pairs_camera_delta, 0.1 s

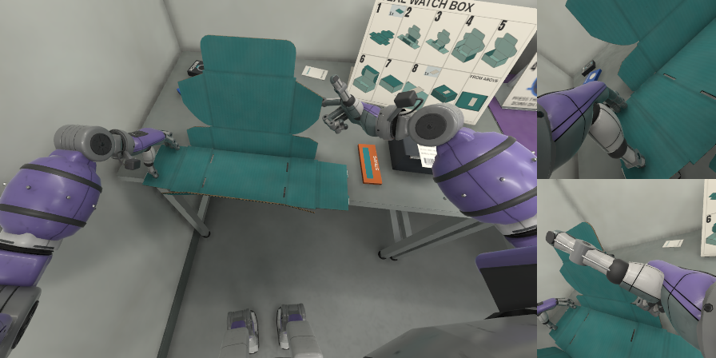R 106 -116 506, -84 35 42, -4 -80 59, 41, tips 123 19 41, 29 111 121, 5 40 64, -10 37 59. L -296 -56 635, 0 49 87, -34 82 -46, 87, tips 15 4 124, 21 -98 126, 3 -98 125, -12 -98 121. Base. Head -6 60. Camera 1389, 0 -50 -87

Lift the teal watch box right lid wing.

R: position x=-3 y=+15 z=-11 rotation rx=-0.1 ry=-0.2 rz=-0.1 grip=-1 thumb thumb_x=+0 thumb_y=+0 thumb_z=+0 index index_x=+0 index_y=+0 index_z=+0 middle middle_x=+0 middle_y=+0 middle_z=+0 ring ring_x=+0 ring_y=+0 ring_z=+0 | L: position x=-1 y=+6 z=+8 rotation rx=-0.6 ry=-0.1 rz=+0.0 grip=-3 thumb thumb_x=-1 thumb_y=-5 thumb_z=+1 index index_x=+0 index_y=+1 index_z=+0 middle middle_x=-2 middle_y=-4 middle_z=+0 ring ring_x=+0 ring_y=+0 ring_z=+0
